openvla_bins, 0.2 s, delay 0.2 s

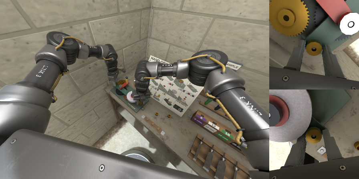R 42 94 649, 0 65 76, 98 -15 14, 33. L -164 -55 778, 0 65 76, -19 75 -64, 33. Base. Camera 623, 0 -65 -76

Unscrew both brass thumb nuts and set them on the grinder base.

129 127 128 128 82 74 0 129 128 128 128 82 75 1 128 128 128
